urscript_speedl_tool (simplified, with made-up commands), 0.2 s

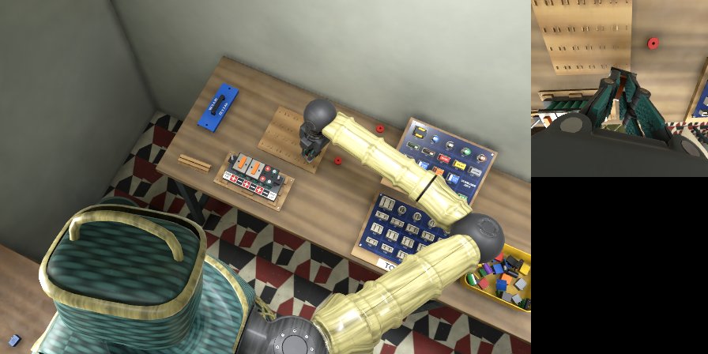R 155 1327 581, 0 100 0, 71 0 -70, 11. Base. Camera 2269, 1 94 35, 100 -1 0

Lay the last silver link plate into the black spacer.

speedl(in_tool([-0.204, -0.081, -0.061, 0.01, 0.00, -0.34]), a=5)
rq_move(254)
set_base([0.000, 0.000, 0.00])
